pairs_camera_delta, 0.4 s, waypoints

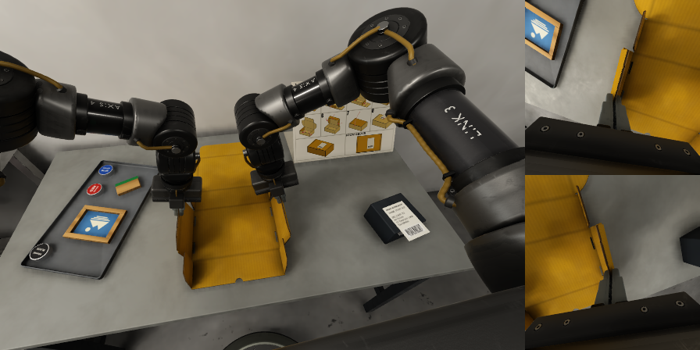R 52 65 681, 23 60 77, 96 -26 -9, 2. L -226 96 653, -23 65 72, 96 3 27, 2. Base. Head -12 50. Camera 710, 0 -64 -77

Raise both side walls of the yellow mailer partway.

R: position x=+8 y=-4 z=-2 rotation rx=-0.3 ry=-2.0 rz=+1.6 grip=+38 | L: position x=-7 y=-1 z=-4 rotation rx=+0.5 ry=+1.7 rz=-1.4 grip=+41 | base forward=+0 left=+0 turn_left=+0.0
